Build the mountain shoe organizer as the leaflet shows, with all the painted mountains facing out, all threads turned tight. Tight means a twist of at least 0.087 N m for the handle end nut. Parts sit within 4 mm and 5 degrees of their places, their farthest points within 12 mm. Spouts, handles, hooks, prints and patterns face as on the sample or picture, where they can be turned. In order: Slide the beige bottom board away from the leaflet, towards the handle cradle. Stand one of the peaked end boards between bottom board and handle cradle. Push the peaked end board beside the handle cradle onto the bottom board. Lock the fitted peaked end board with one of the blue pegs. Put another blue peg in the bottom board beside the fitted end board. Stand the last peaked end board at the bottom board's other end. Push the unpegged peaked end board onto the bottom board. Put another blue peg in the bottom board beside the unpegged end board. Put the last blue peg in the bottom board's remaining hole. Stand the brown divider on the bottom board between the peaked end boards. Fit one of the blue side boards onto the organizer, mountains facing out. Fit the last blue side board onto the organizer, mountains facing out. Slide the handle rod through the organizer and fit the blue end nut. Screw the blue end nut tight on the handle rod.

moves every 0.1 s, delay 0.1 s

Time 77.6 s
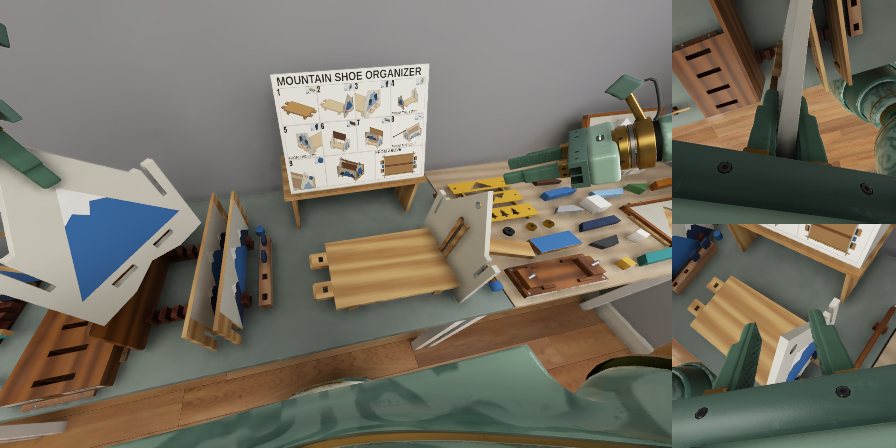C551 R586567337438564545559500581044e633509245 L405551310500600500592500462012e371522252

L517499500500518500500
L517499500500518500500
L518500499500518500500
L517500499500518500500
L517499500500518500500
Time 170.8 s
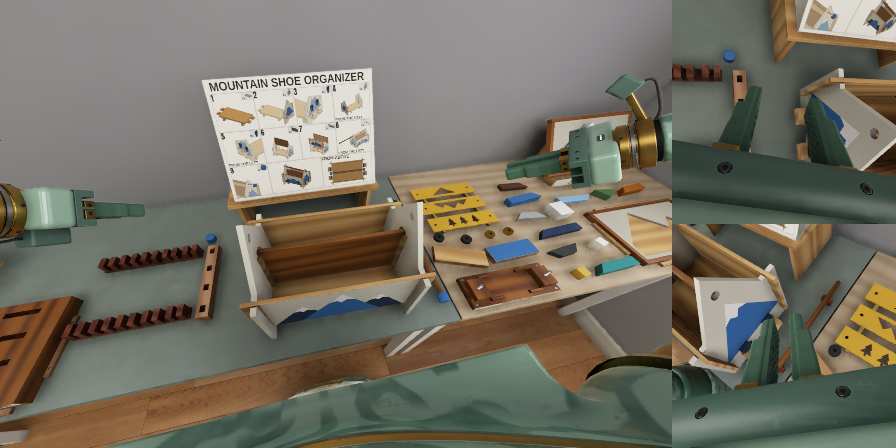C551 R586567337438564544558500581012e633509246 L410574317520573565598482489040e363536221

L473494484506516505500
L471494482506516505500
L470494480507516505500
L469494478507517505500e507505473
L470495479506516504500e506507480
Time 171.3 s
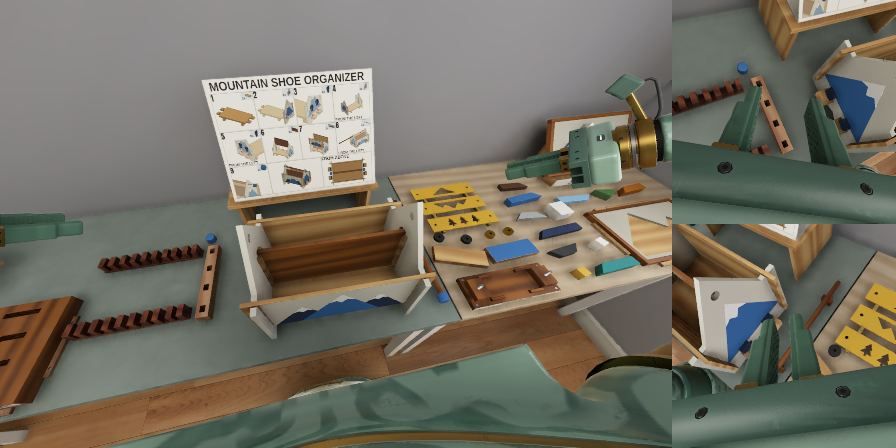C551 R586567337438564544558500581012e633509246 L394571307534567566591495459040e366537201

L478496484505512503500
L486497490503508503500
L493498495
L498499499500501500500
L500500500
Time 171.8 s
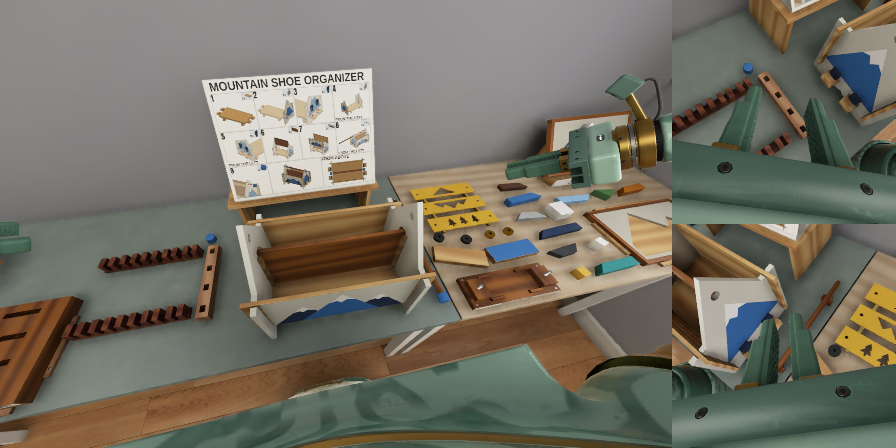C551 R586567337438564544558500581012e633509246 L385569301542565564583501444040e368539194

hold
hold
B500503501
B500507502
B501512503
B501517504
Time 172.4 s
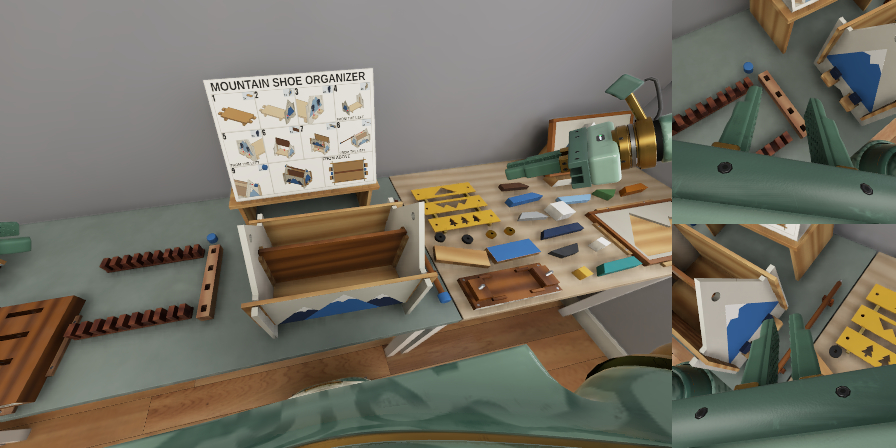C551 R586567337438564544558500581012e633509246 L384569301542565563583501444040e367539194

B501523506
B502527507
B502531508
B502536510
B502540511
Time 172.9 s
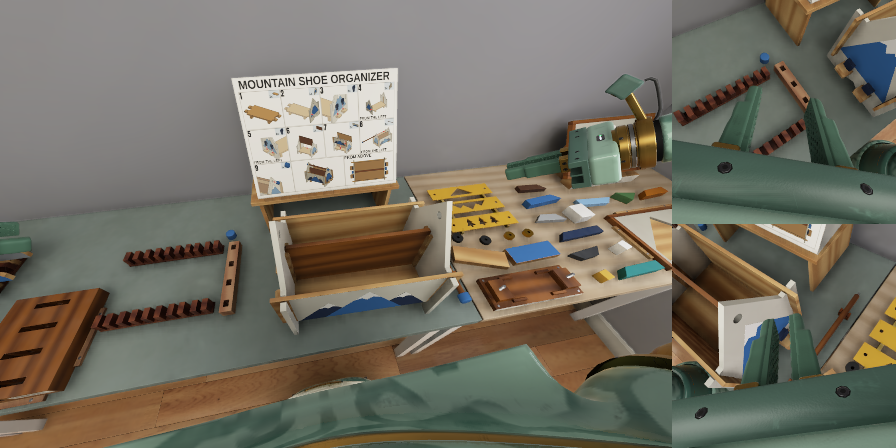C551 R586567337438564544558500581012e633509246 L385569301542565563583501444040e368539194

B502543511
B502546512
B502549513
B502551514
B502553514
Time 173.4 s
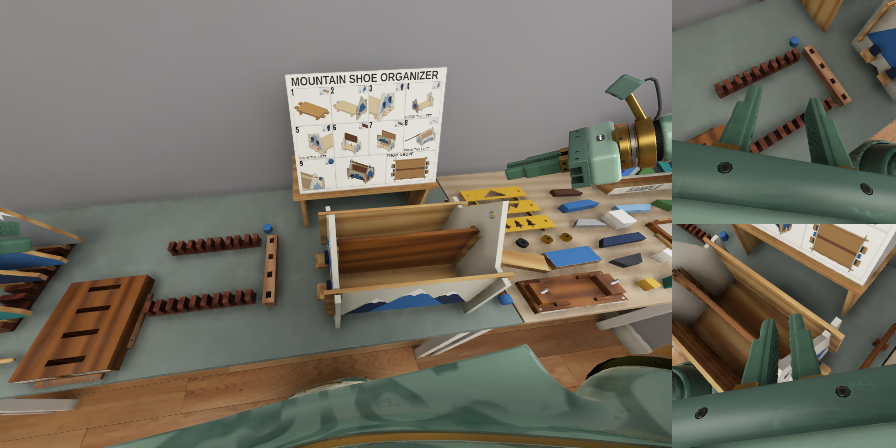C551 R586567337438564544558500581012e633509246 L385569301542565563583501444040e368539194

B503555515
B503557515
B503557515
B502557515
B502556515
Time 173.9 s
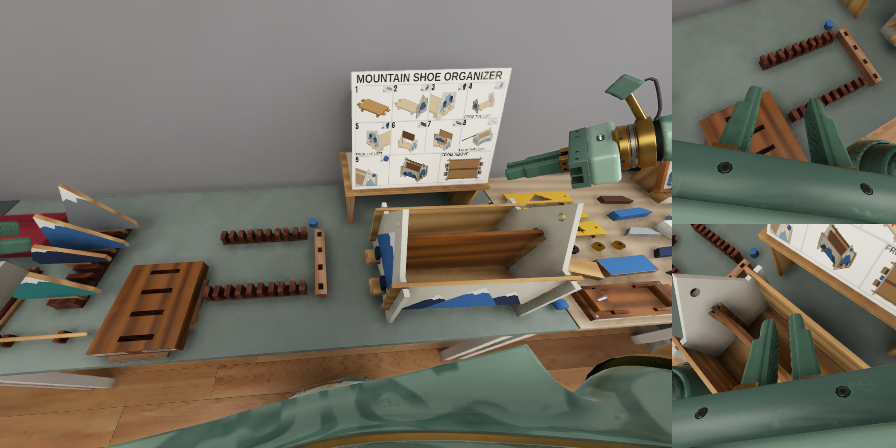C551 R586567337438565544558500581012e633509246 L385569301542565563583501444040e368539194

B503555515
B503555515
B502553514
B502551513
B502548513
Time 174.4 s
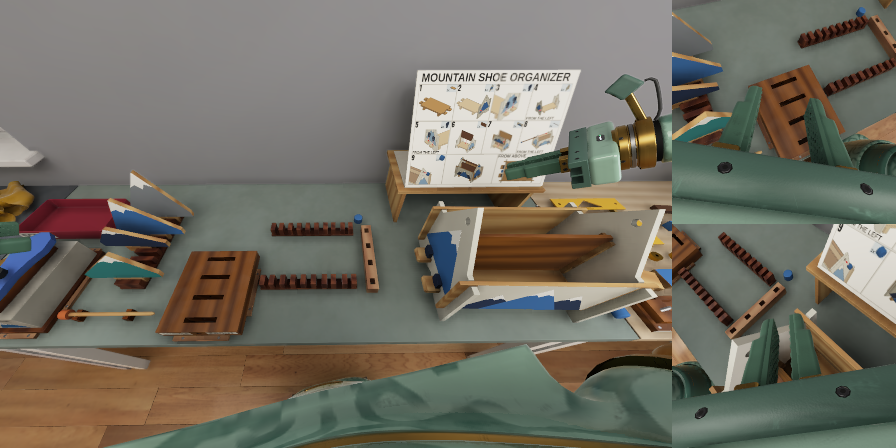C551 R586567337438565544558500581012e634509245 L385569301542565563583501444040e368539194

B502545512
B502542511
B502539510
B502534510
B502530508
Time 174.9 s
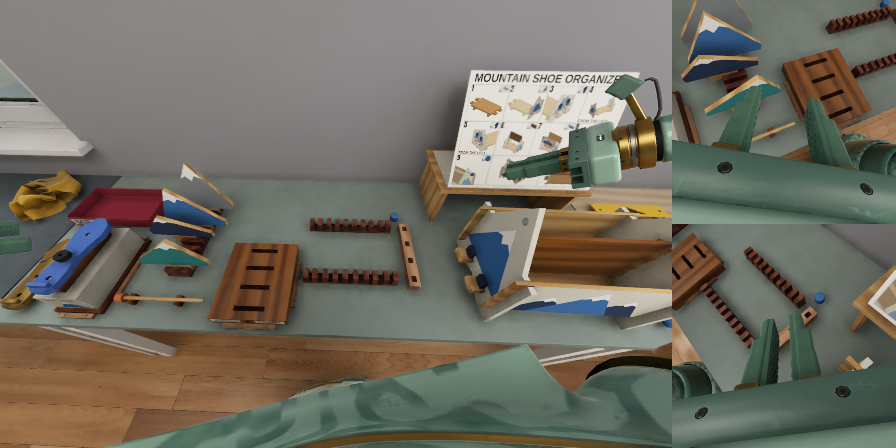C551 R586567337438565544558500581012e633509246 L385569301542565563583501444040e368539194

B502526507
B501521506
B501516504
B500511503
B500506502
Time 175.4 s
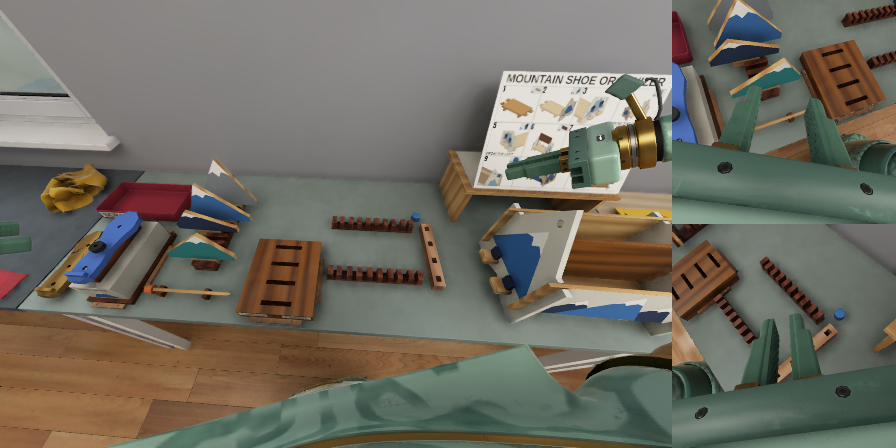C551 R586567337438565545558500581012e634509246 L385569301542565563583501444040e368539194

hold
hold
R499509506500500500540
R496519513500500500540
R494529521500500500534
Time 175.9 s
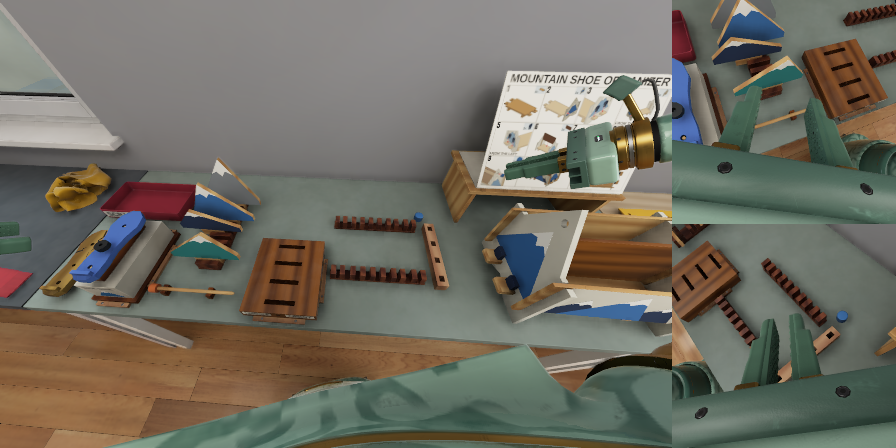C551 R586569338438565545558500581021e633510247 L385569301542565563583501444040e368539195

R494536527499501500500
R493536530498504499500
R492533531497507498500
R494530525496510497500
R498528520495514497500e498567506
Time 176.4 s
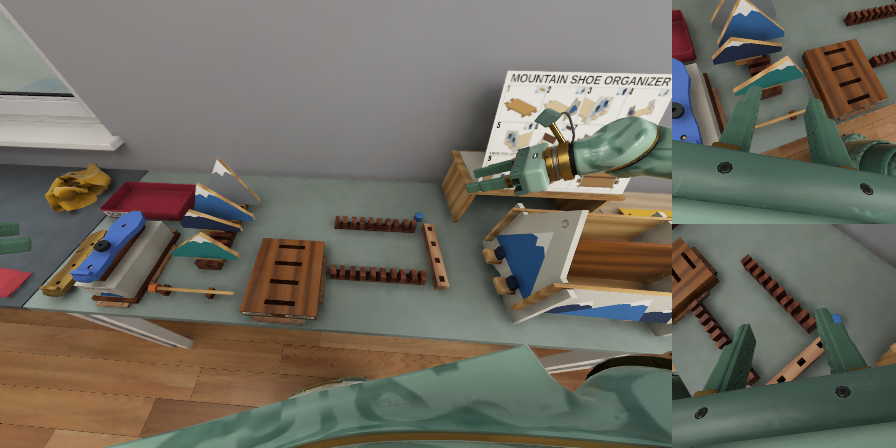C551 R582587353441567545562502579055e636529262 L385569301542565563583501444040e368539194

R501528518494516496500e493559506
R497527518494516496500e488544514
R497529516493516496500
R497529515493516496500
R497529514493515496500
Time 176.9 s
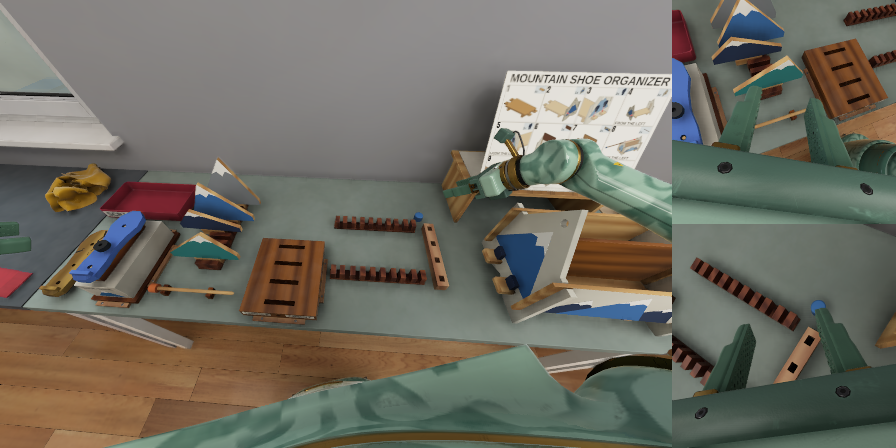C551 R582604363458576550581507558055e631558268 L385569301542565563583501444040e368539194

R498529514493515495500
R498529514493515495500
R498529514493516496500
R498529513493516496500
R498529513493515496500
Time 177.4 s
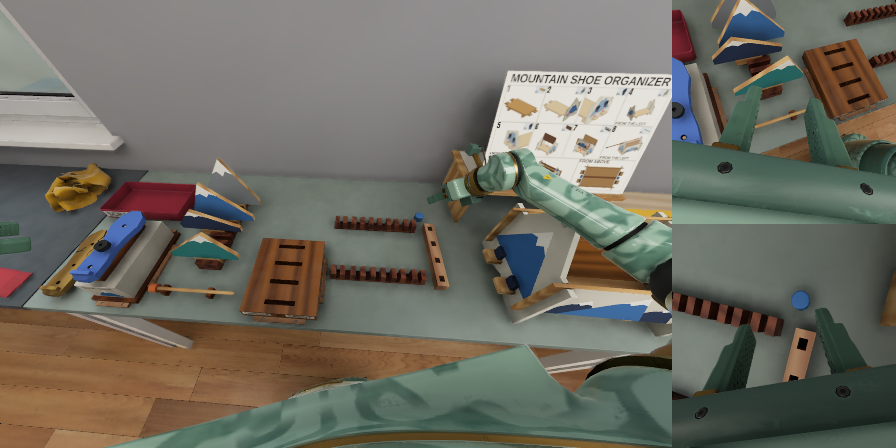C551 R581620371478585548595507530055e622571278 L385569301542565563583501444040e368539194

R498529513493515496500
R498529513493515496500
R498528512494514496500e475505522
R498526511494513496500e478499522
R499519509495511497500e481498518
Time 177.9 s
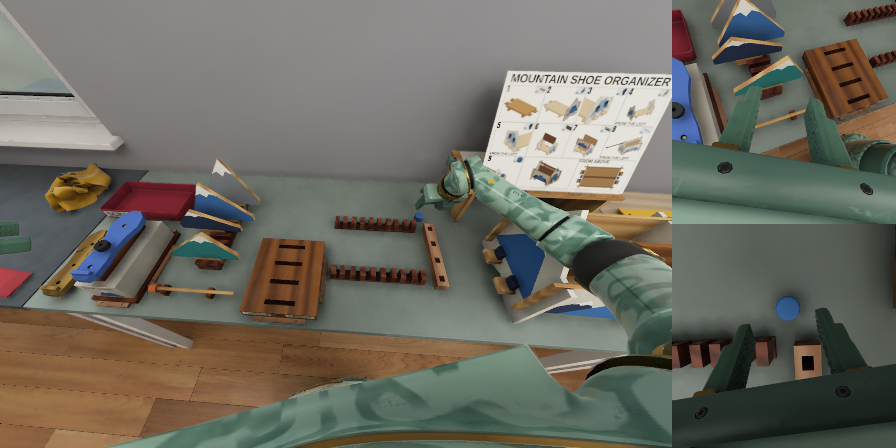C551 R580637378497592538600503501055e608578290 L385569301542565563583501444040e368539194

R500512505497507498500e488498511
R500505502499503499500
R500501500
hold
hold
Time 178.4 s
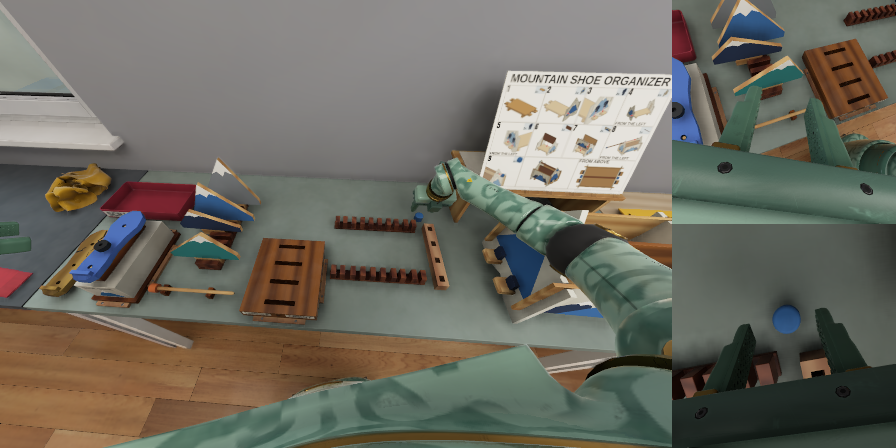C551 R579643381504594533599500490055e602577296 L385569301542565563583501444040e368539194

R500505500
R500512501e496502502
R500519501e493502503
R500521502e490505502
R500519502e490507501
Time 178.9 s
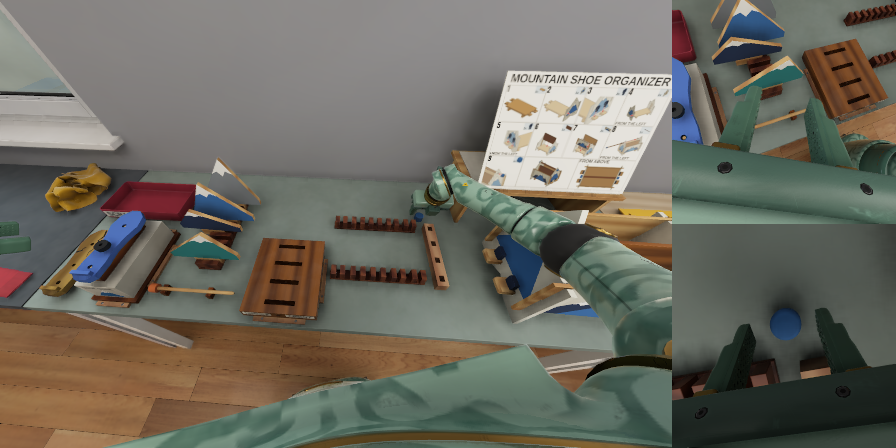C551 R579650381504594533599500490055e600578297 L385569301542565563583501444040e368539194

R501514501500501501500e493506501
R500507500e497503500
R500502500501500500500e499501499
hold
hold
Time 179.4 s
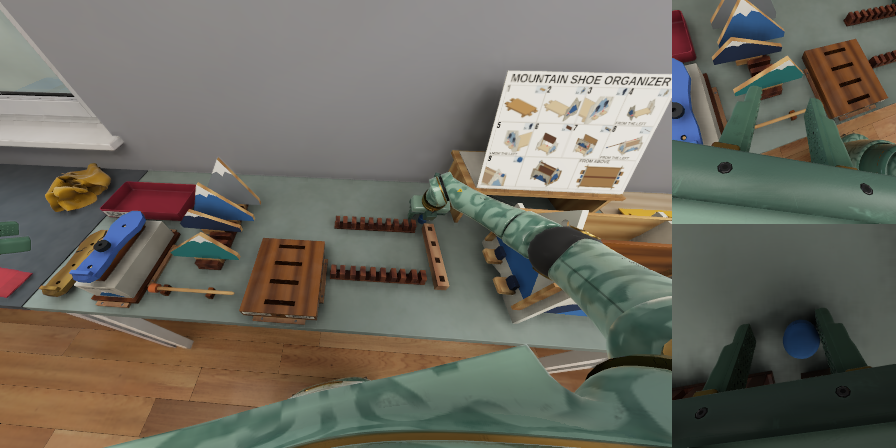C551 R580655382503594534599500489055e597580297 L385569301542565563583501444040e368539194

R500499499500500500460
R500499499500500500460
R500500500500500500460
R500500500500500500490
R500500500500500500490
